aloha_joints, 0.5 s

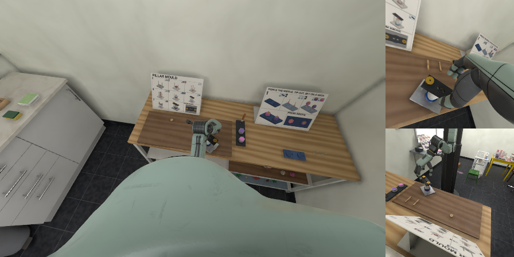R joints 18 0 112 -21 -81 33, 518 -205 185, 1 0 -100, 59 -81 1, 72, tips 19 10 149, 31 102 150, 8 101 149, -14 48 79. Torso joints 834. Camera 97 -13 979, 51 -10 -86, -19 -98 0
[0.321, -0.004, 1.958, -0.365, -1.409, 0.579, 0.62, 0.019, 0.010, 0.149, 0.031, 0.102, 0.150, 0.008, 0.101, 0.149, -0.014, 0.048, 0.079, 0.834]

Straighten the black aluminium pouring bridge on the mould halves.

[0.323, -0.020, 1.884, -0.371, -1.324, 0.610, 0.63, 0.019, 0.011, 0.149, 0.031, 0.101, 0.150, 0.008, 0.101, 0.150, -0.014, 0.048, 0.079, 0.834]
